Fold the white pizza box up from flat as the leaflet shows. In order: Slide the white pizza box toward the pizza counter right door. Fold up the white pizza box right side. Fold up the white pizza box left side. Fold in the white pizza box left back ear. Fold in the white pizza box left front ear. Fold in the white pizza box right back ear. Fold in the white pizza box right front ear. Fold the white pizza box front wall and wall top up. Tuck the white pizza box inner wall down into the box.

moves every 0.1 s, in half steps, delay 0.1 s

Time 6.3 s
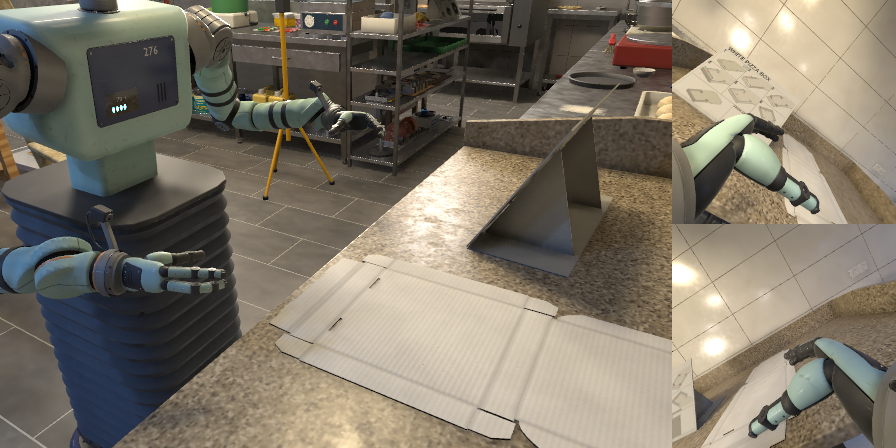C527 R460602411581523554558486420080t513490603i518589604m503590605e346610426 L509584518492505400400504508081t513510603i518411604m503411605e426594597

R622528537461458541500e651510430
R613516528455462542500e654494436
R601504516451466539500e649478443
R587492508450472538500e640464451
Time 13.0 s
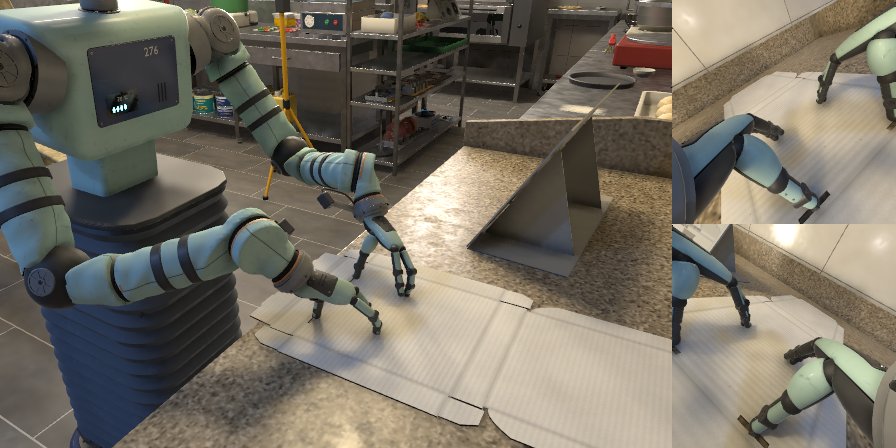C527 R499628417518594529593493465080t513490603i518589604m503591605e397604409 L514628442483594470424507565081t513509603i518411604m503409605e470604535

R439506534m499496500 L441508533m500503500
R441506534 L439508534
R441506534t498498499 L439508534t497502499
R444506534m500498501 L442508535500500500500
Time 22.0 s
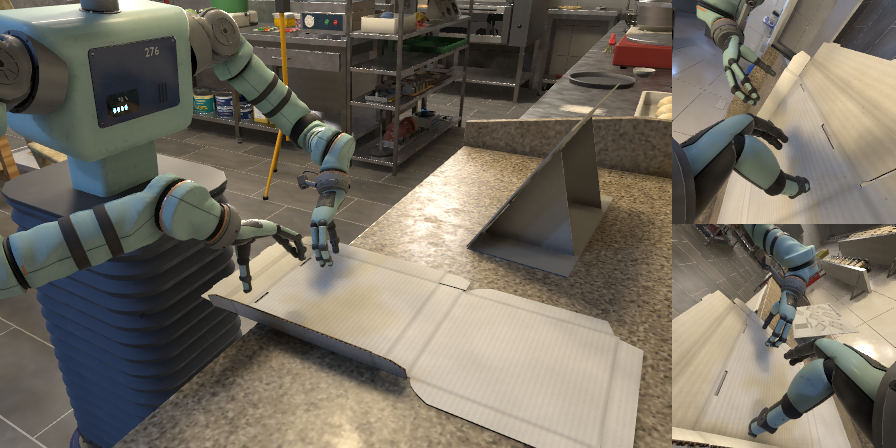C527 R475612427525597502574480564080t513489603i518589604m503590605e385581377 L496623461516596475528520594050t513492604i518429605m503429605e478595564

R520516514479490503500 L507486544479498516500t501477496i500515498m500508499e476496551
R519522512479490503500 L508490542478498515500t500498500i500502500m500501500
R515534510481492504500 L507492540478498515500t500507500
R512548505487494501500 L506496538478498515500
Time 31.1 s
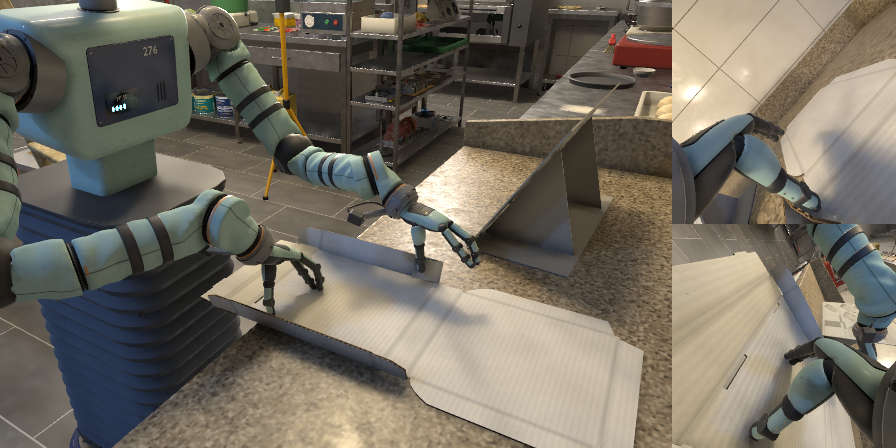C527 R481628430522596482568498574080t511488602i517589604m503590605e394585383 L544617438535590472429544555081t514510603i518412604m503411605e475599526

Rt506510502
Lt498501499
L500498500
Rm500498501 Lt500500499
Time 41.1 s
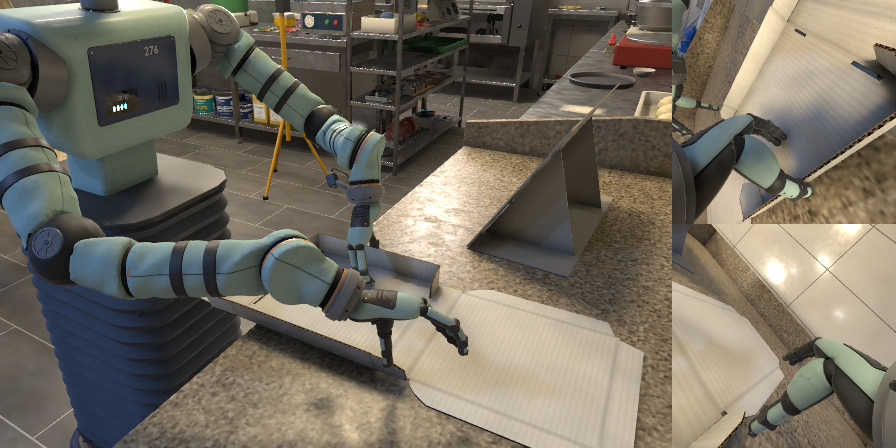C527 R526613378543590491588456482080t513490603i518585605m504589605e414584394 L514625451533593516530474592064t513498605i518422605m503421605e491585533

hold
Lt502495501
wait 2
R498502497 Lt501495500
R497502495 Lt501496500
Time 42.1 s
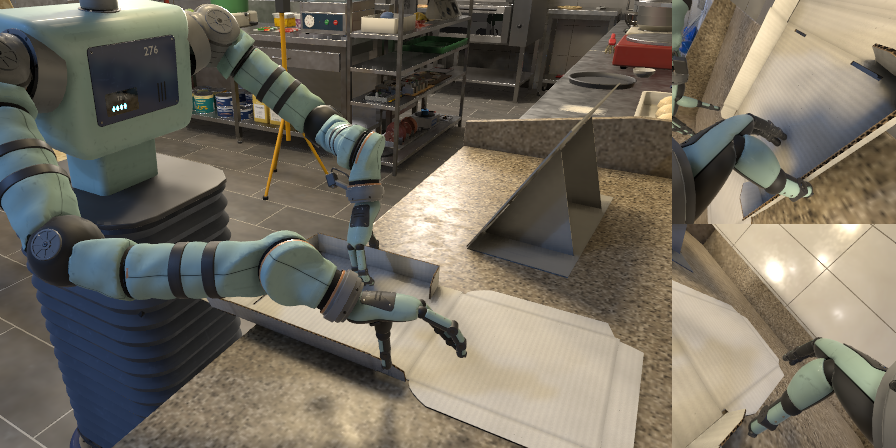C527 R525614378543590491588456481080t513490603i518585605m504589605e413584394 L514625450533593515530475592064t513498605i517422606m503421605e491585534

R502514496
R503530498 Lt500499500i506483495
R506530506
R510518517
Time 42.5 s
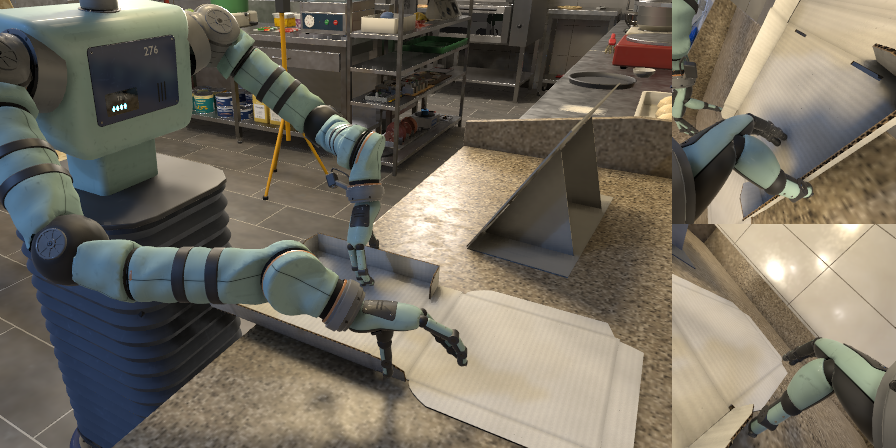C527 R526619378543590491588456481080t513490603i518585605m504589605e415585396 L514625450533593515530475592065t513499604i518422606m503421605e491586534

R514504524500504500500 Lt500499500
R516494528500508500500 Li506482495
R512490533500510500500t501499500 Lt500499501
R504490535500510500500 Lt500499501
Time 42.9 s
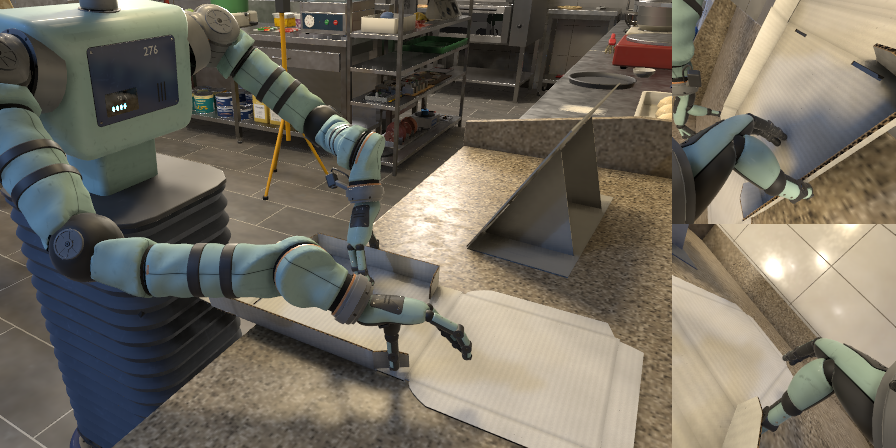C527 R529618385542590489587456477080t512489603i518585605m504589605e417587402 L514625450533593515530475592065t513500604i518422606m503421605e491586534

R492490534500510500500t502500500 Lt500499501
R483494530500510500500 Li506481495
R475496521500510500500 Li502493499m500501500
R468498513500510500500e474526510 Lt500492500i500502500m500503500
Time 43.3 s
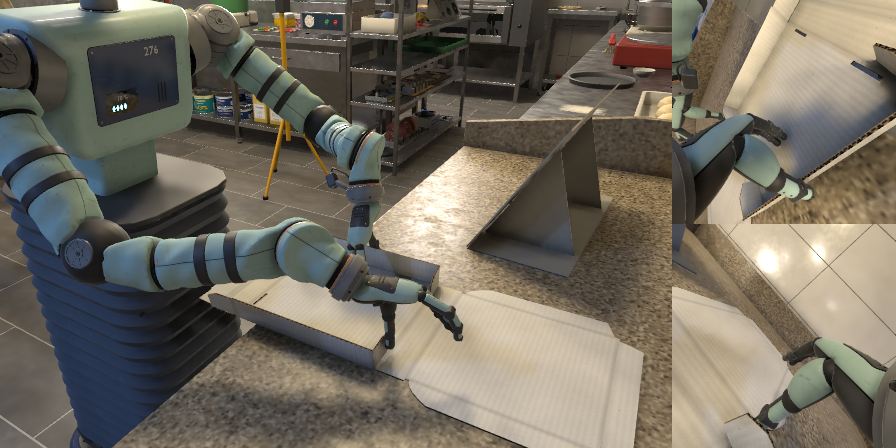C527 R526617391541590486585456471080t513490603i518585605m504589605e415594408 L514625450533593515530475592067t512501605i517422606m503421605e491585534

R464500506500510500500t501499500e470524503 Lt501485500i500508500m500505499
R465502499500508500500 Lt501480500i501511500m500506499
R469504494500506500500t500498499 Lt501485501i501507501m500503500
R474506491 Lt501491501i501504501m500499501
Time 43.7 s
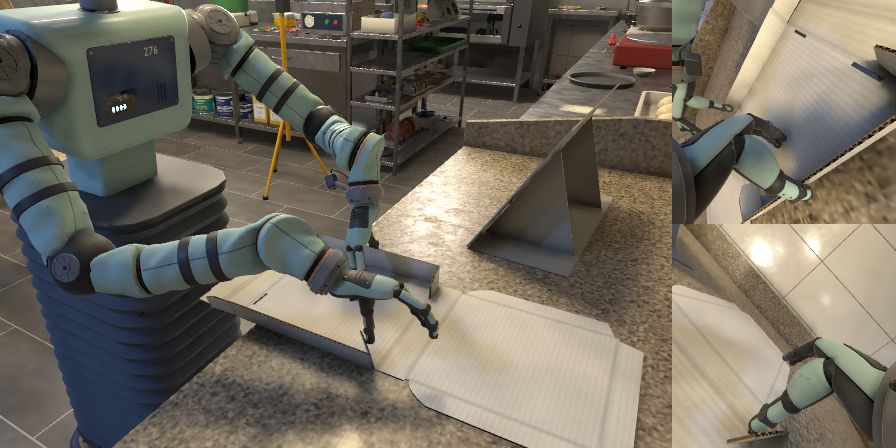C527 R518617392541590483583456466080t514491604i518585605m504589605e408598408 L513625450532593515531475592062t511500605i516424605m503427605e491586533

R482506492t499497499 Lt501494501i501502501m500497501
R486506492 Lt502496501i502501501
R493502492 Lt502497501i502500501m500497500
R498500497t499499499 Lt502497501i502499500
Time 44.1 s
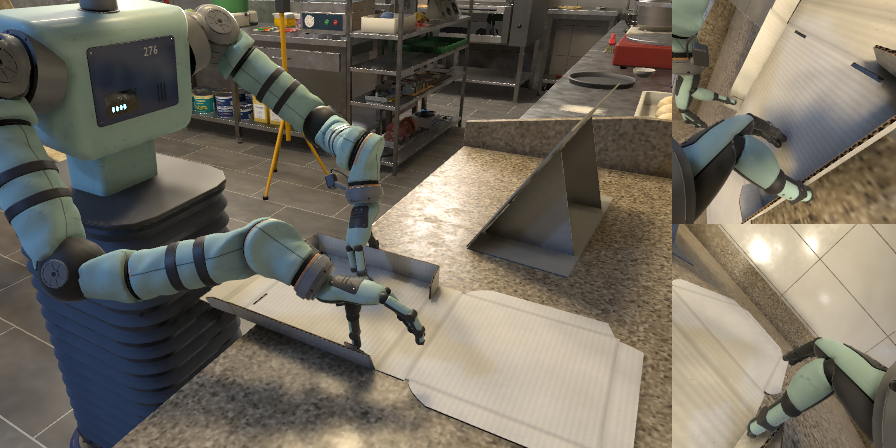C527 R515618390541590483583456466080t514488603i518585605m504589605e405600408 L513625450532593515531475592065t511502604i516425606m503424606e491586533

Lt501497501i502498500
Rt498500500 Lt501494501i502499500
Rt499500500 Lt501492501m500501500
Rt499500500 Lt502491501i502501501
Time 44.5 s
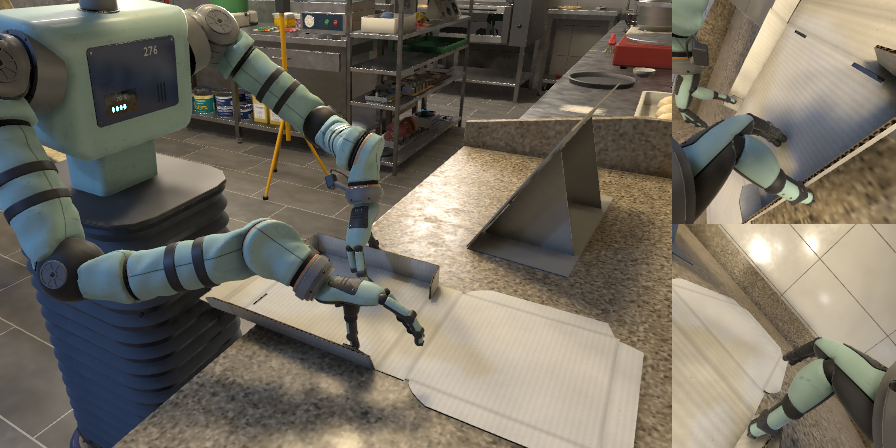C527 R515618390541590483583456466080t513488603i518586605m504589605e405600408 L513625450533593515531475592066t511503604i516425605m503423605e491586533

Rt499500500 Li502500501
Lt501494501
R502500499t499500500 Lt501496501i502499500m500499500
Rt499501500 Li502498500
Li502499500
R500498500 Lt501493501
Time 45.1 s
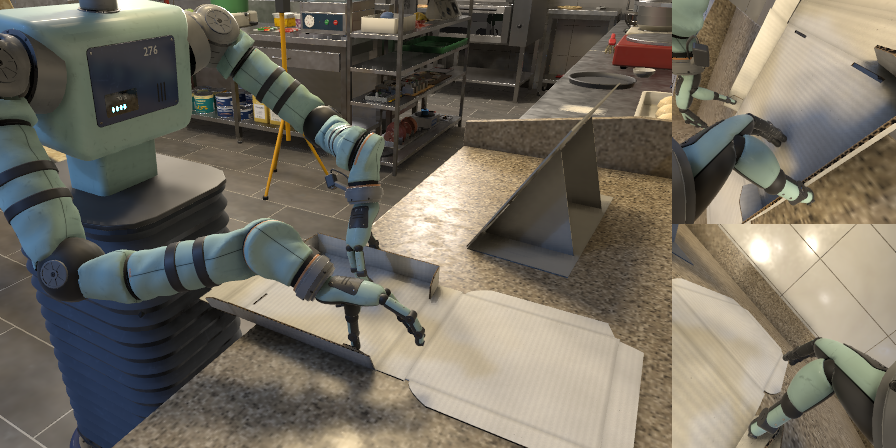C527 R515618391541590483583456466080t513489603i518586605m504589605e405600408 L513625450533593515531475592067t511503604i516425606m503423605e491586533

Lt502492501i502500500m500501500
R506490503
R517476509t499501500 Lt501494501
R499458519500496500500t500501500 Lt501496501i502499501m500499500
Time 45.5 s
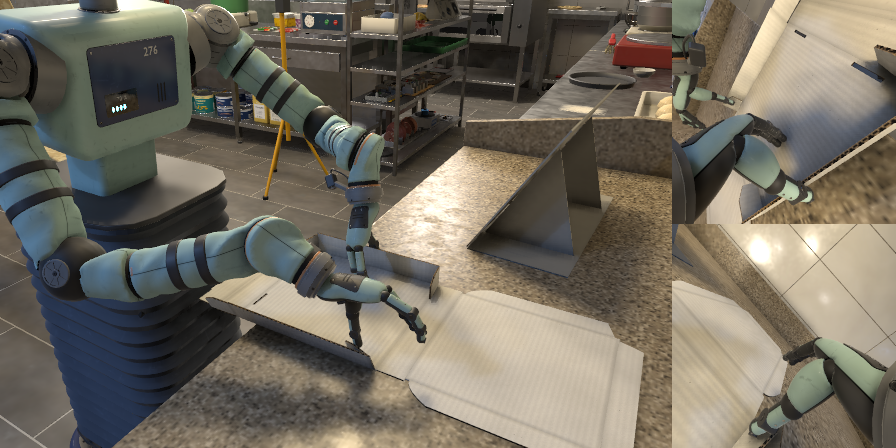C527 R517616392541590483583456466080t512490603i518586605m504589605e407599408 L513625450533593515531475592066t511502604i516424605m503423605e491586533

R469446527500490500500t500499500 Li502498501
R437458531500490500500 Lt501497501
R416484534500492500500 Lt501496500
R407500534503494501500 Lt501492501i501500500m500501500
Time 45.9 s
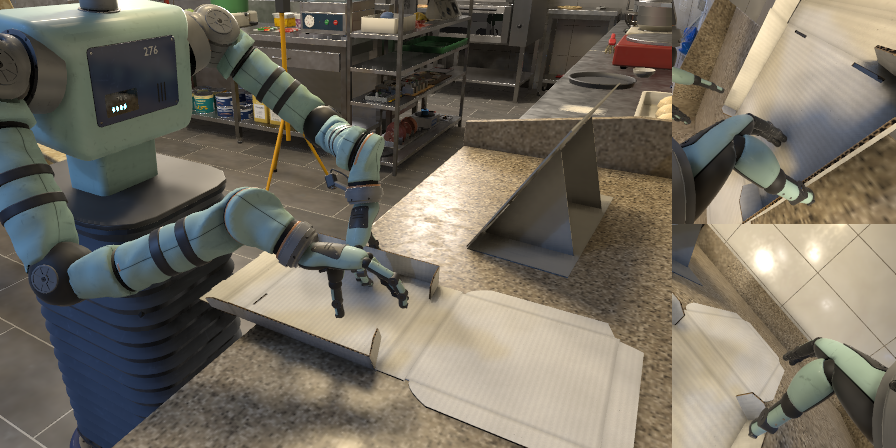C527 R505608399542590485585455471080t512489603i518586605m504589605e398604408 L513625450533593515531475592067t511504604i516425606m503422605e491586533

R404502534501494502500e415528504 Lt502487501i501503500m500503500
R404504534501494502500 Lt502489501i502502500
R404504534501494502500 Lt502492501i502501501m500501500
R403504532500494500500 Lt501495501i502500501m500498500
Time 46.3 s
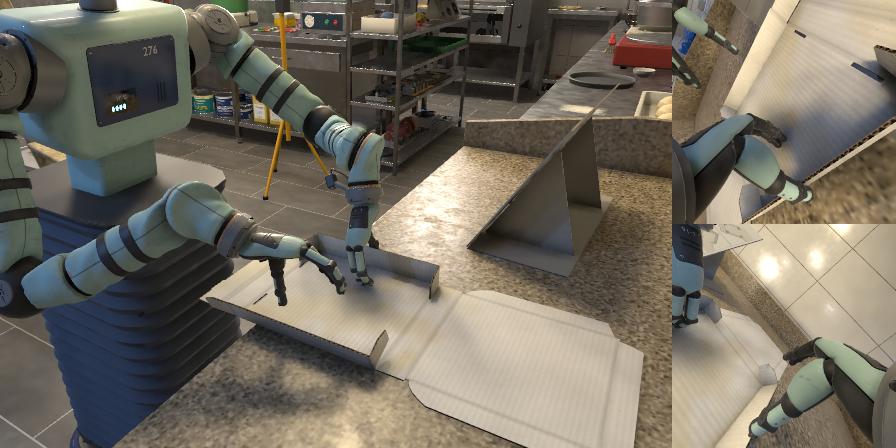C527 R484608406542590487586456475080t512489603i518586605m504589605e379609411 L513625450533593515531475592064t511501604i516424605m503425605e491586533

R403508532500492500500 Lt501497501i502499501
R406518533501492502500 Li502498500m500498500
R410530532501492502500 Lt501497501
R433538529501494502500
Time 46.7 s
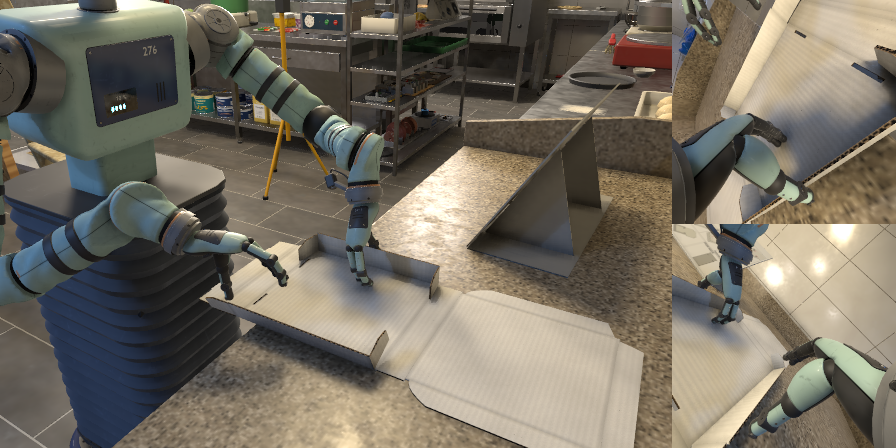C527 R464612414543590489587455480080t512489603i518586605m504589605e356610415 L513625450533593515531475592067t511503604i516425605m503423605e491586533

R464544525
R489536522 Lt502495501
R507520521 L505516504t502494501i502499501
R517506525
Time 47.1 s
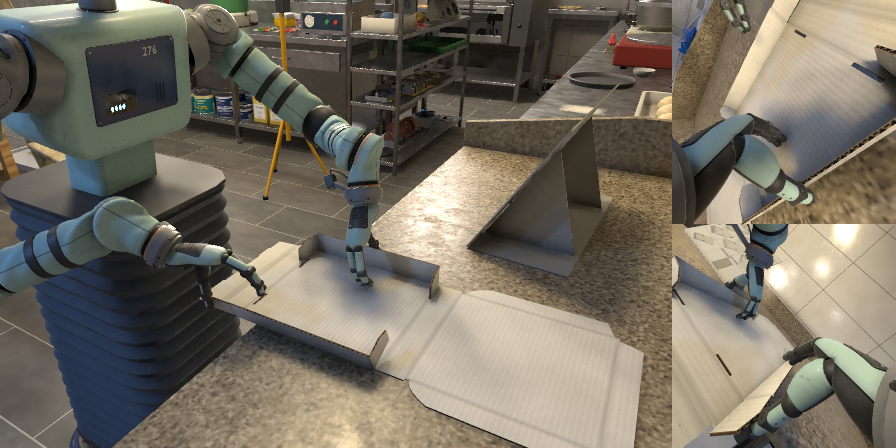C527 R460619419543590490588456481080t512489603i518586605m504589605e350610420 L513625450533593515530474592067t511503604i516425605m503423605e491586533

R521494529500502500500e527514524
R528488525500504500500t502501500e535514526 Lt501493501m500501500
R534488520500506500500e542514525 Lt501491501i502501500
R540488510e545510518 Lt501489501i502502500m500502500
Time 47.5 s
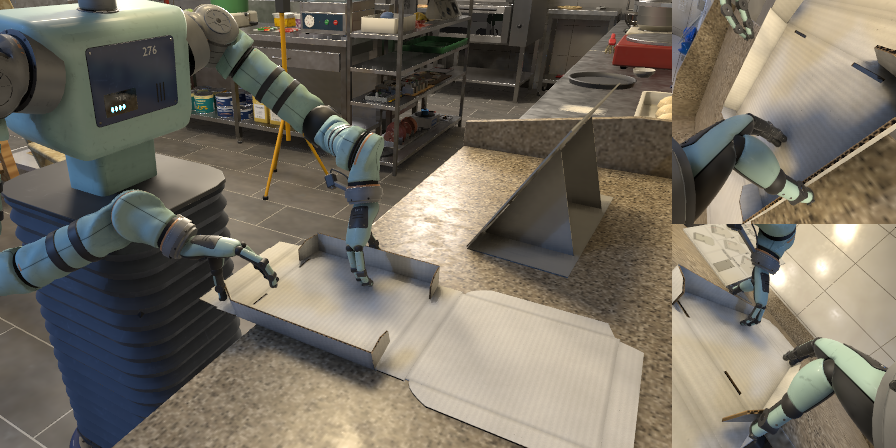C527 R465618424543590489587456478080t512489603i518586605m504589605e357613425 L513625450533593515531475592066t511502605i516425606m503423605e491586533

R541492500500504500500t502501501e545508511 Lt501491501i501501500m500501500
R539494487502506499500e542504501 Lt501494501i501500501
R536498478 Lt501496501m500499500
R528502468500504500500 Lt502497501i502499501m500498500
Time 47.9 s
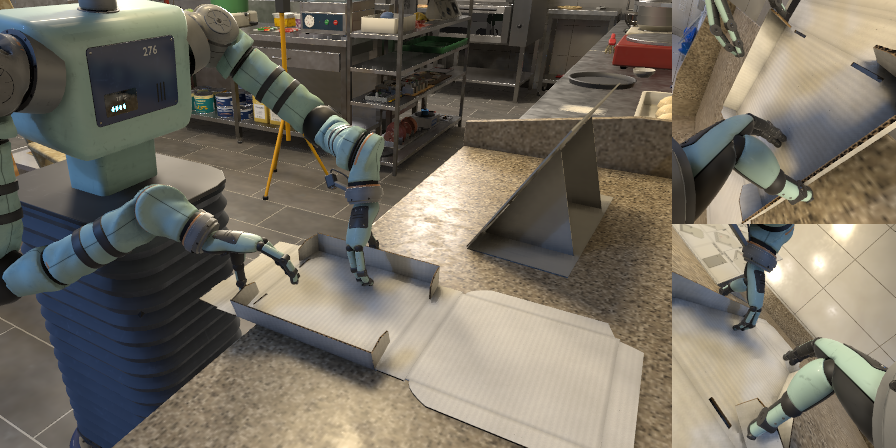C527 R473617422543590488586456475080t514488603i518587605m504589605e366614425 L513625450533593515531475592065t511502605i516424606m503424605e491586533

R520506463t500503500 Lt502497500i502498500
R513504474500500500500 Lt502495501i502499500m500499500
Rt499502500 Lt501490501i502502500m500502500
R501500497t498501500 Lt501492501i502500500m500501500
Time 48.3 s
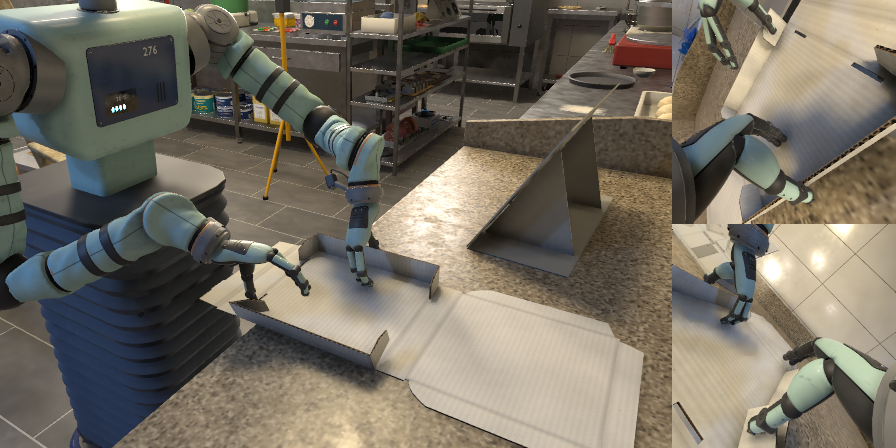C527 R476618417542590488586456475080t515491603i518587605m504589605e369613422 L513625450533593515531475592066t512503604i516425605m503423605e491586533

Lt501494501i501499501
Rt498501500 Lt501496501m500499500
R500496500t498502500 Lt501497501i502498501
R502484508500496500500 Lt501497501i502498500
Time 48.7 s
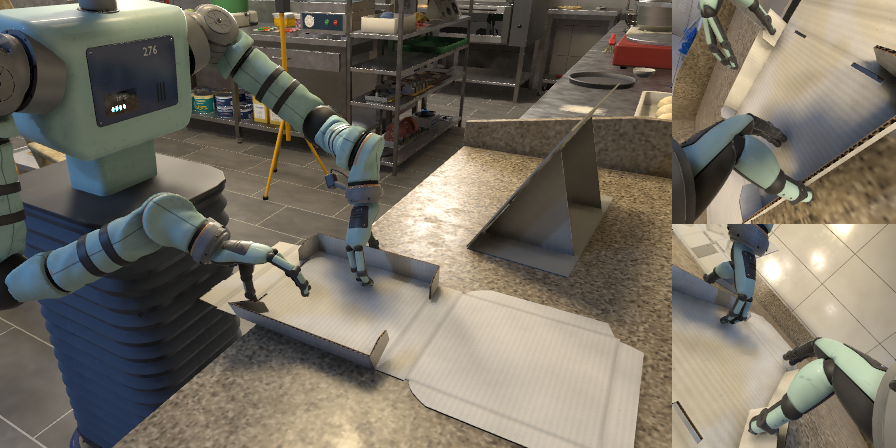C527 R476618417542590488586456475080t513492603i518587605m504589605e368613422 L513625450533593515531475592066t511503604i516425606m503423605e491586533

R504470516501490502500t499505502i500498500m500497500 Lt501494501i502499500
R503460517498480505500t500503502i500497500m500495500 Lt502489501i502502500m500502500
R495458516496470509500 Lt502486501i501504501m500503500
R479472516489468509500 Lm500502500
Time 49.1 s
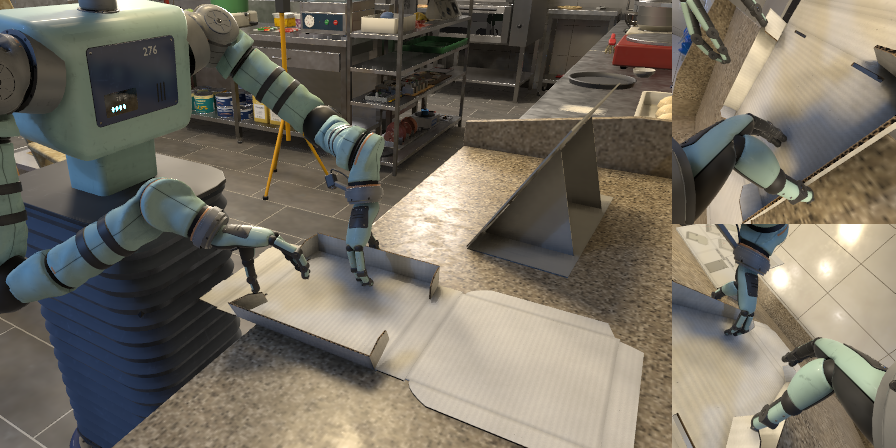C527 R476610421540591492590459488076t513495605i518581607m504585605e372612416 L513625450533593515531475592064t512501605i516424605m503424605e491586533

R464488518481468504500t500499500 Lt501492501i501502501
R456500520478470501500 Lt501495501i501501500m500498500
R451506519475472500500 Lt501496501i502500500
R449508520475472500500 Lt501497501i502499500m500498500
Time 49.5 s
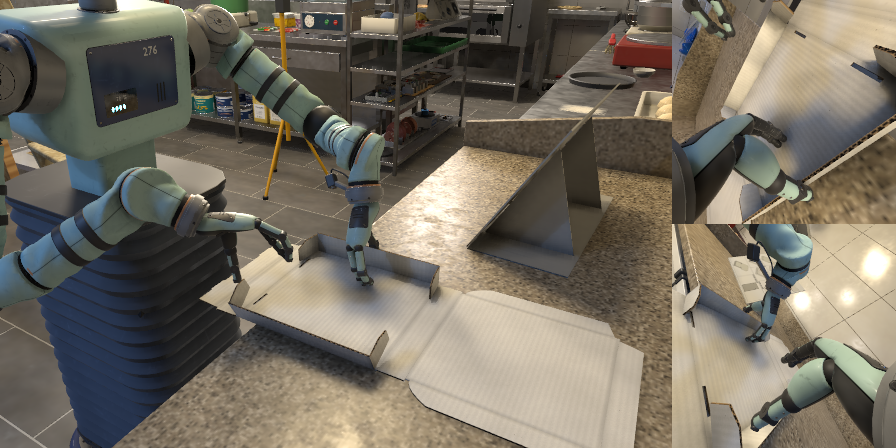C527 R467609425541590485591461515076t513494605i518581607m504584605e364608407 L513625450532593515531475592065t511502605i516424605m503424605e491586533

R450508521475472500500 Lt501497500i502498500
R449506520475472500500 Lm500499500
R451506519475474500500 Lt501495501i502499501
R459508516477478499500 Li502498501
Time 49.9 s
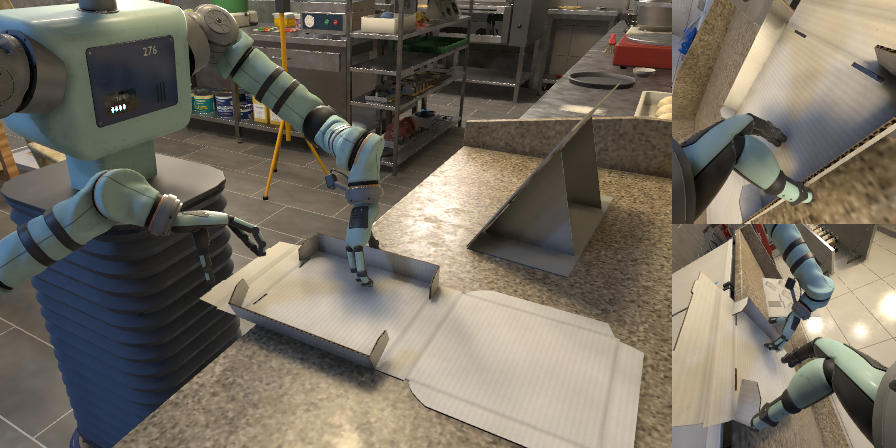C527 R455611430545586477585466540076t513494605i518581607m504584605e353602400 L513625450533593515531475592067t511503604i516425605m503423605e491586533

R468506516484480500500 Lt501496501i502497500
R473504518487482501500e454532586 Lt501495501i502498500
R470512512483480498500e435564691 Lt502490501i502501500m500502500
R465520511479474496500e436536667
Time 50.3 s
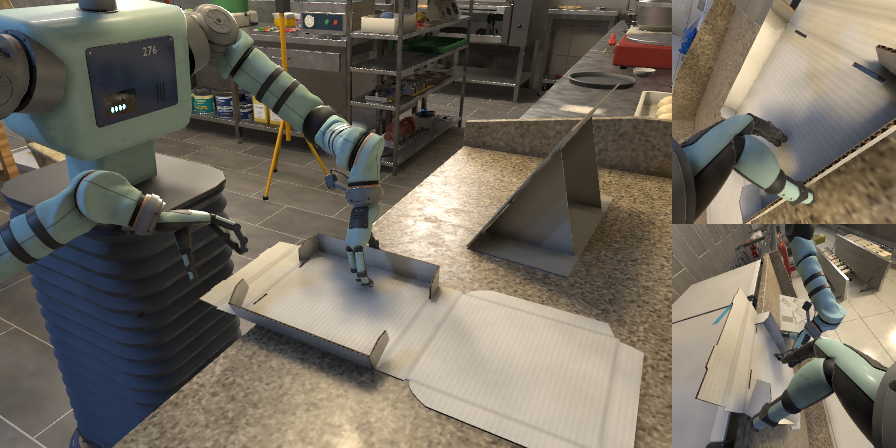C527 R448613433550582474577472557076t513494605i518581607m504584605e343607418 L513625450533593515531475592067t512503604i516425605m503423605e491586533

R466526513476472495500e446496567 Lt501491501m500501500
R472532511478470494500e453474490 Lt501495501i502500501m500499500
R474536510480470493500e458466455 Lt501497501i502500501
R474536510482470492500e466464444 Lt501498501i502499501
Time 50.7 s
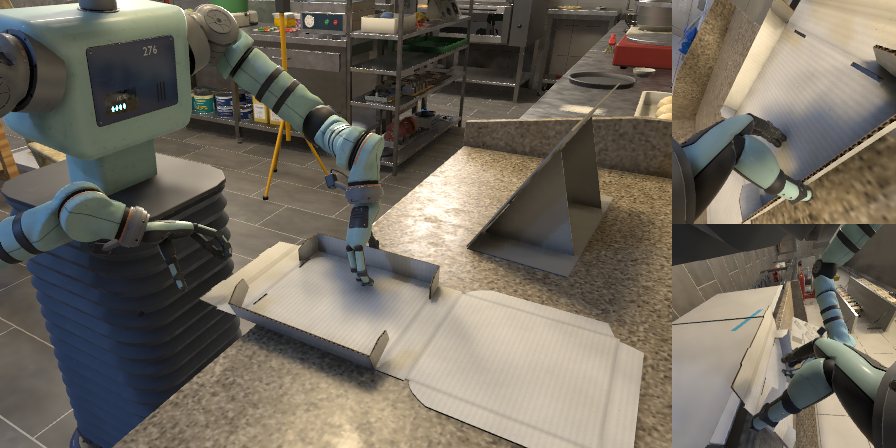C527 R442619436560575473561479577076t513494605i518581607m504584605e332603422 L513625450533593515531475592066t511502604i516424606m503423605e491586533

R475538512482468492500e476462438 Li502498500m500499500
R477536513482468492500e485462437 Lt502493501i502499500
R482530508484472495500 Lt502489501i502502500m500502500
R485524506486478496500 Lt502486501i501504501m500503500
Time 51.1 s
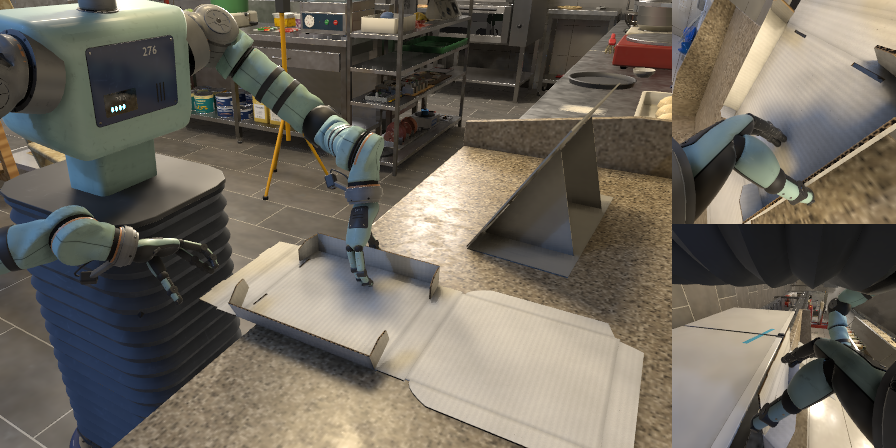C527 R437627439570568478541488591076t513494605i518581607m504584605e328596409 L513625450533593515531474592066t511502605i516424605m503423605e491586533

R490516503492486498500 Lt502488501i501503501m500502500
Lt501492501i502502501
Lt501495501i502500500m500498500
Lt501497501i502499500
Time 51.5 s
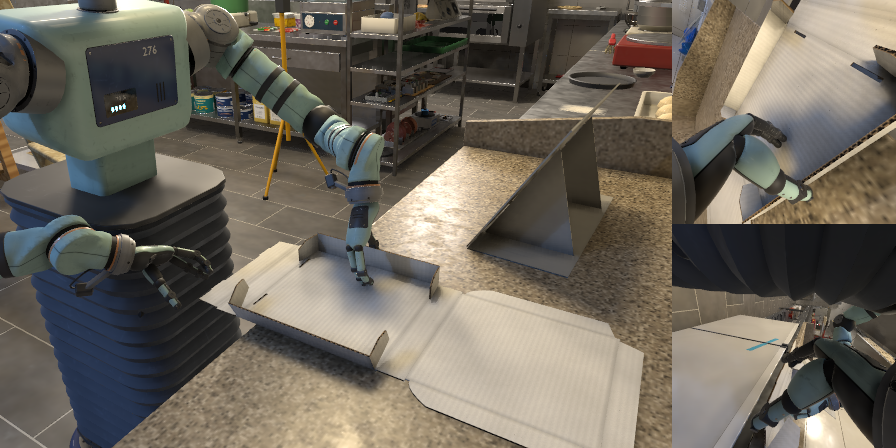C527 R435629439572566479535491593076t513494605i518581607m504584605e328593406 L513625450533593515531475592064t511501605i516424606m503425605e491586533

Lt501497501m500498500
Lt502497500i502498500
R503498501i500503499
R505498502 Lt502495501i502499501
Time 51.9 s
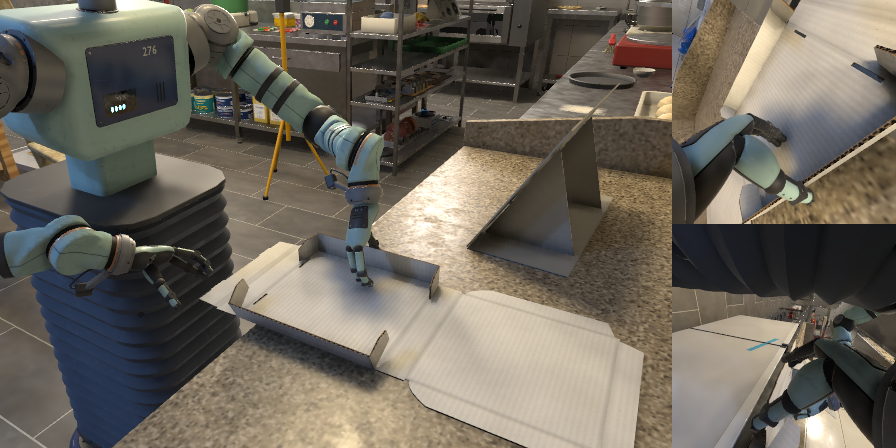C527 R435629439572566479535491593076t513494605i518581607m504584605e328593406 L513625450533593515531474592067t511503604i516424605m503423605e491586533

Lt501496501i502498501
Lt501497501m500499500
hold
Lt501493501i502499500m500501500
Re496504509 Lt501489501i502502500m500502500
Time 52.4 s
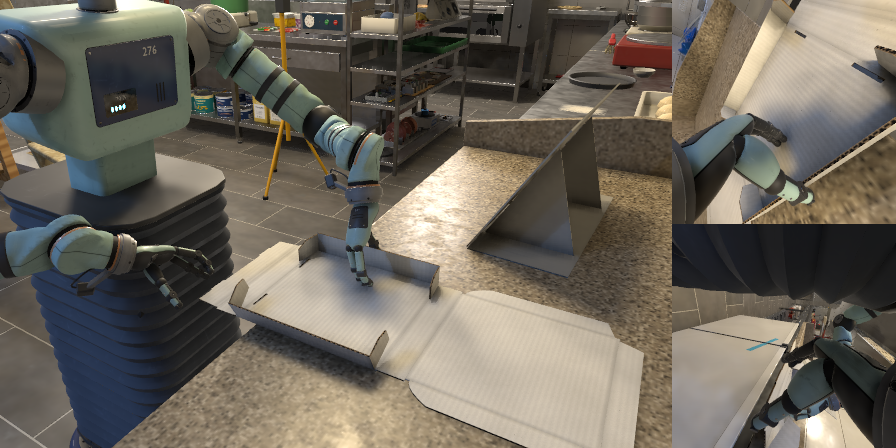C527 R436629440572566479535491593076t513494605i518581607m504584605e329594406 L513625450533593515531475592067t511503604i516425606m503422605e491586533

Re488514536 Lt502487501i502503500m500503500
Re484522562 Lt502490501i502502501m500501500
Re487524574 Lt501493501i502501501
Re491524577 Lt501496501i502500501m500499500
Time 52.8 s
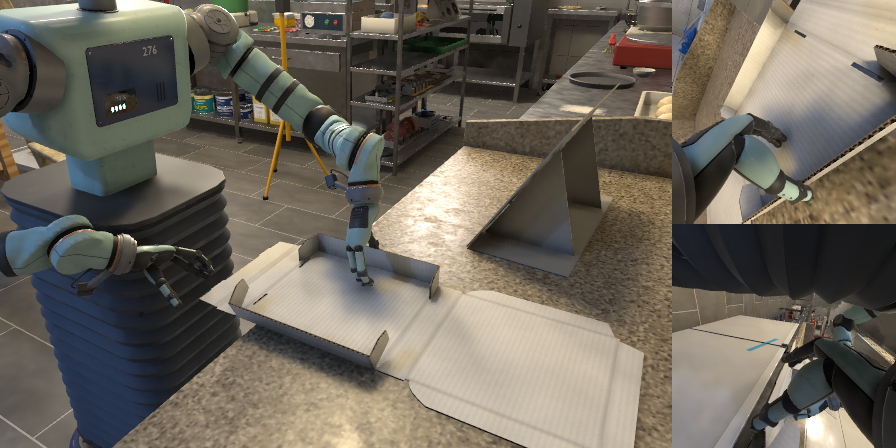C527 R436629440572567480535491593076t513494605i518581607m504584605e327598417 L513625450533593515531475592064t511501604i516424606m503424605e491586533

R502498499e496516553 Lt501497501i502499500m500498500
Re498506522 Lt501497501i502498500
Lt501497501
Lt501496501
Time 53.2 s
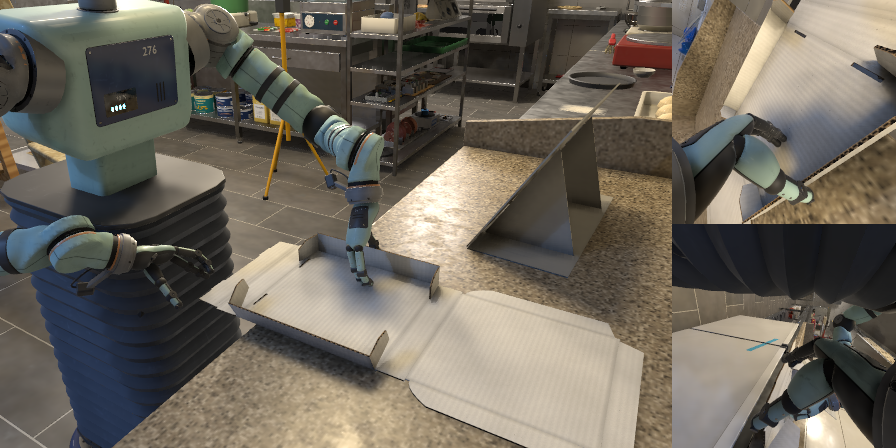C527 R436629440572566480535491593076t513494605i518581607m504584605e326600424 L513625450533593515531474592067t511503605i516424605m503423605e491586533

Lt502493501i502500501
R502506499501500497500 Lt502490501i502502501m500501500
R505526497500502491500 Lt502488501i502503501m500502500
R510542494496502489500
R517540490496502493500 Lt501491501i502502500
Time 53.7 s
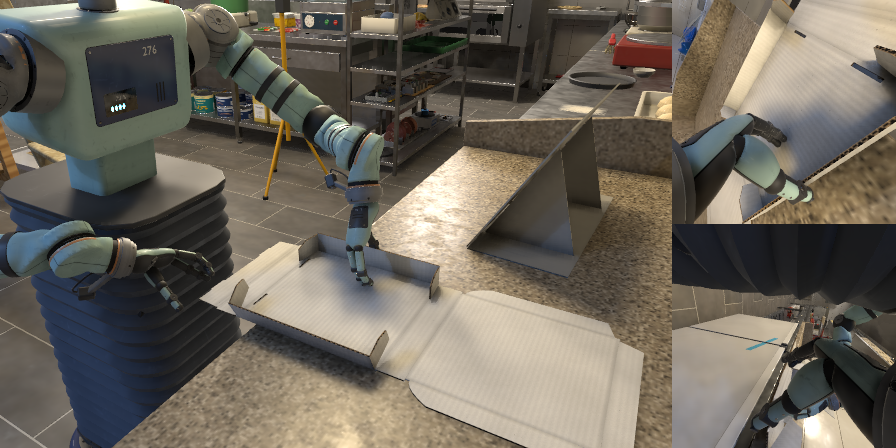C527 R436632439575563479535490593077t513494605i518582606m504584605e326599423 L513625450533593515531475592064t511501605i516424606m503424605e491586533

R522526485e518512492 Lt501494501i502501500m500499500
R526508485e523512492 Lt501496501i502500500
R524494486e520510491 Lt501497501i502499501m500498500
R514476492502498499500e508502491 Lt502497501
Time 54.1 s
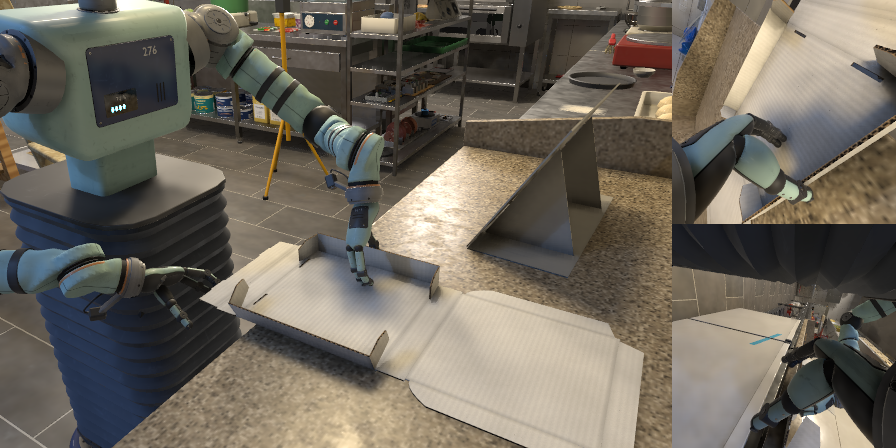C527 R441637436576561477536490593077t513494605i518582606m504584605e330602421 L513625450533593515531474592066t511502605i516424605m503423605e491586533

R504462495503496498500e501496486 Li502498500
R506454494506494499500m499500500 Lt502492501i502500500m500501500
R513454490511490499500i500502499 Lt502486501i501504500m500503500
R519458485515486498500 Lt502482501i501507501m500504500
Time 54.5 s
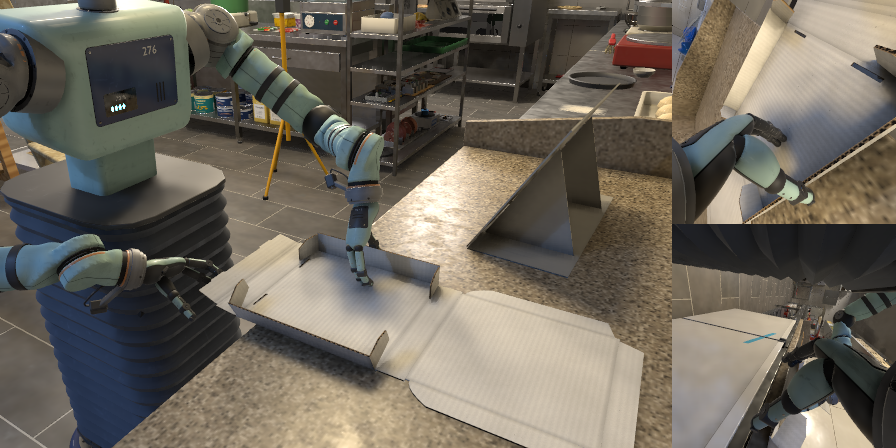C527 R442629435577561482532487594077t513494605i518582606m504584605e332600414 L513625450533593515531474592067t511503604i516424605m503423605e491586533

R525462479518480499500m498500500 Lt502485501i501506501m500502500
R530470472520474503500e553474410 Lt502490501i502504501m500499500
R535476469521472504500 Lt501494501i502503501
R538480469521472504500 Lt501496501i502502501m500498500
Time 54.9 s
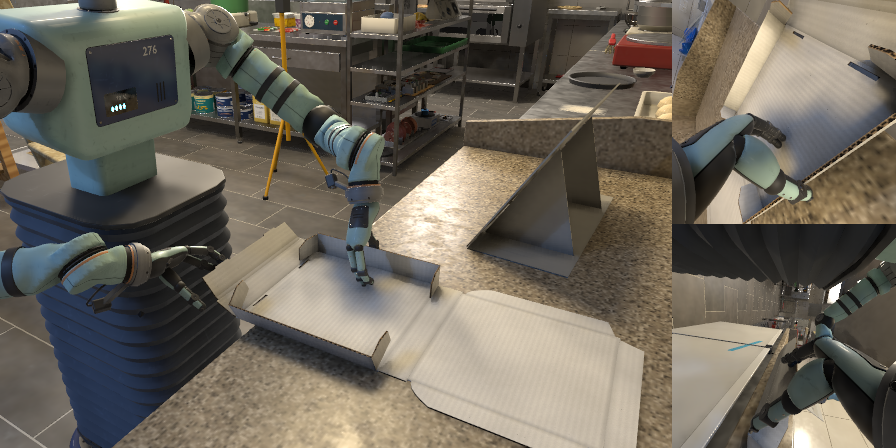C527 R448622431578563503516475595076t513494605i518581607m505585605e342595396 L513625450533593515531475592063t512499605i515423605m503425605e491586533

R539484471519476505500m497498501 Lt501498500i502500500m500498500
R540488477517482509500 Lt501498500i502499500
R538490486515490510500m497495501 Lt501498500
R535492496512498509500 Lt501499501m500499500
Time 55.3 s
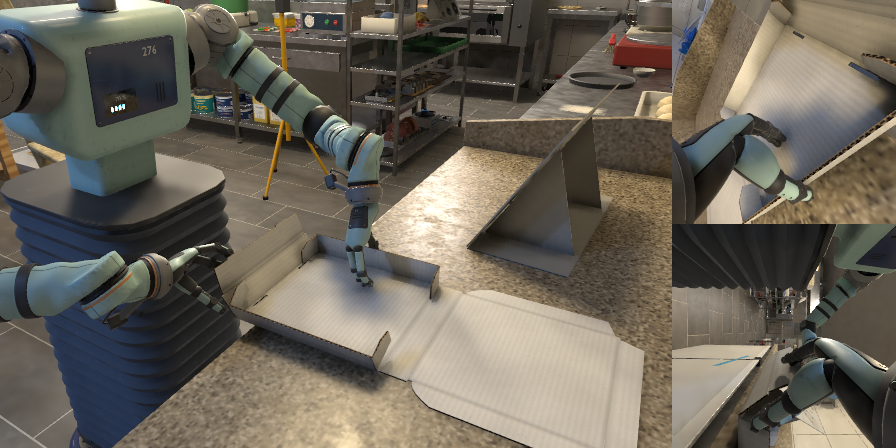C527 R455619427572565524502463593078t513494605i518581607m503588605e355593389 L513625450533593515530475592065t512501604i515423605m503423605e491586533

R531496503509502508500t499505501m500498500
R530496504506506506500t498509502i500501500m501499500 Li503498500m500499500
R527496503502510503500t498510502m501499500 Lt501496501
R524498502502514503500 Lt501491501i503501501m500502500
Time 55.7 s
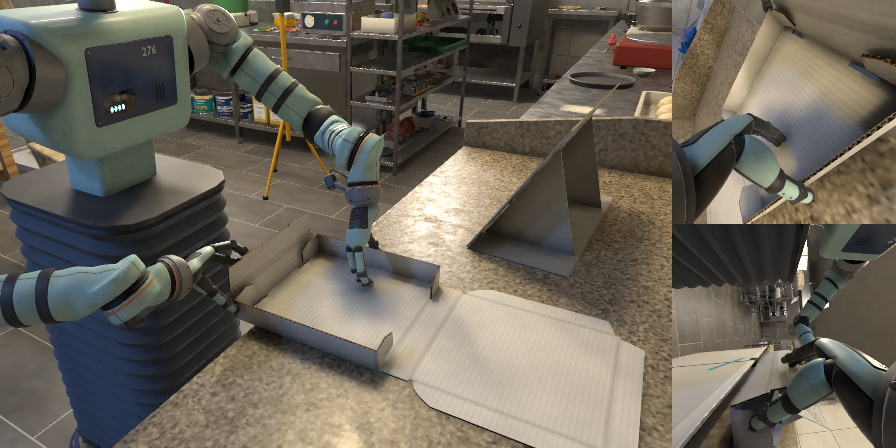C527 R460618426570567527506457590076t515495605i518581607m504585605e360594388 L513625449533593515530474592068t511504605i515424605m503422605e491586533

R522500502502512503500 Lt502487501i502504501m500503500
R515500503502508503500
Lt501491501i502503501m500501500
R508500502500500500500 Lt501494501i503501501m500499500
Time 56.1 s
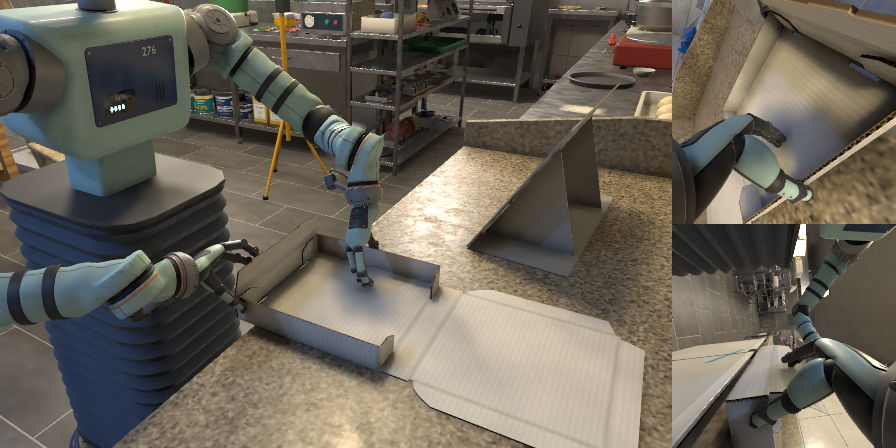C527 R463618426570568523514456589075t515495605i518581607m505584605e360594388 L513625450533593515530474592064t512501605i515424605m503425605e491586533

Lt501496501i503500501m500498500
R506502503 Lt501497500
R508502502 L506516503t501497500i503499500
R519502496 L515510498t501493501i503501500m500501500
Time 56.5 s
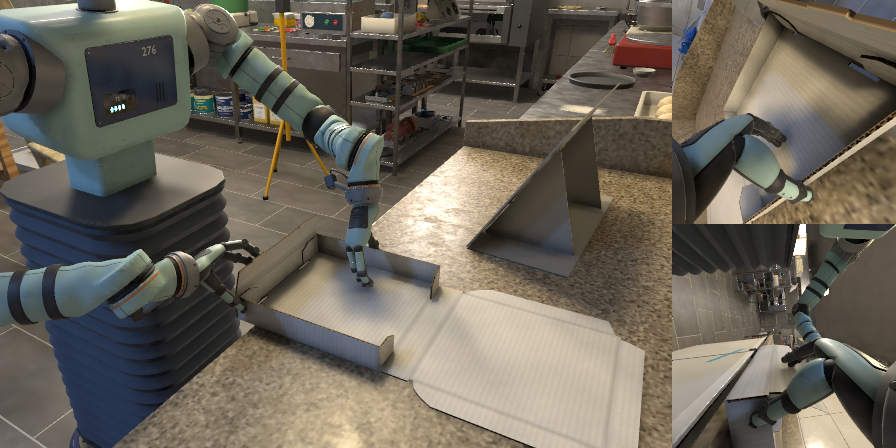C527 R463618426570568523513457589075t515495605i518581607m505585605e360594388 L513625449533593515530474592066t512502604i515424606m503423605e491586533

R531502489 L528506493t501493501i502501500m500501500
R545502482 L540504482t501495501i502500500m500500499
R552500475 L548504475t500496501i502499501m500499500
R554500474 L550504471t500497500i502498500
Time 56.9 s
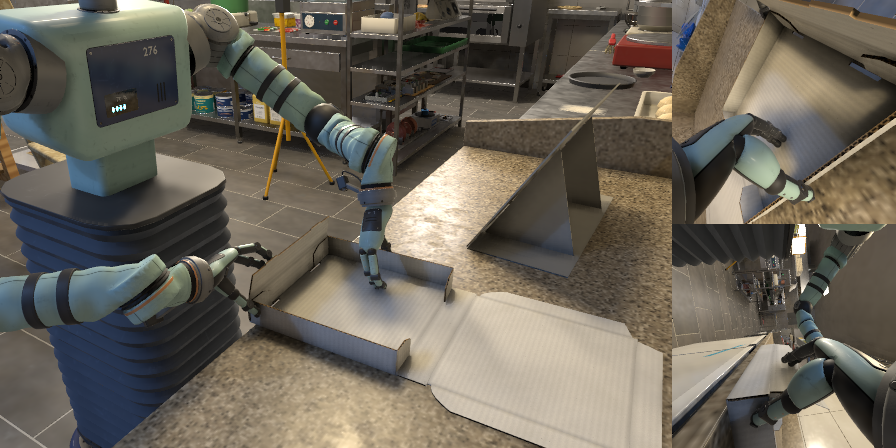C527 R471618422570568523513456589075t514496605i518581607m505586605e368594387 L521625446533593516530473592066t512502605i516424606m503423605e493582527

R551500476 L547504473t500497500m500499500
R540500482 L536506482t500494501i502499500
R526500490 L522510490i502499500m500501500
R512500498 L510514497t500495501m501500500
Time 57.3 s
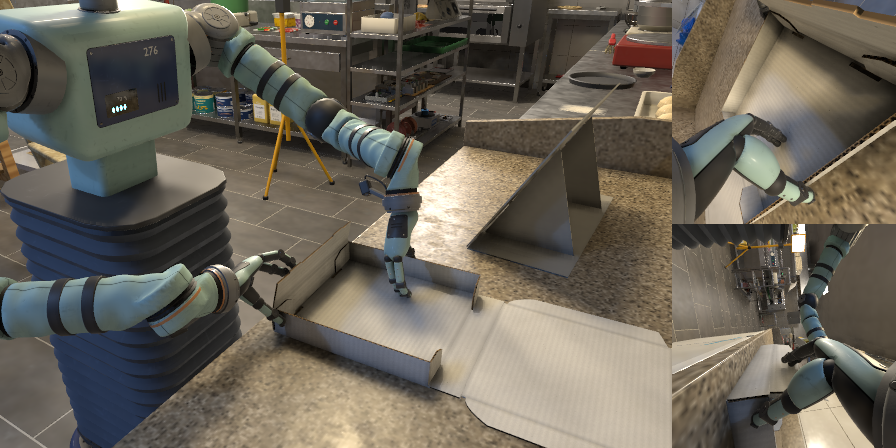C527 R480618417570568523513456589074t514496605i518581607m505586605e376594387 L530625441533593517530473592067t512503604i515425605m503423605e494578519

L501516502i502498500
R504500502 Lt500495501i502497500m500499500
Lt501496501i502496500
hold
hold
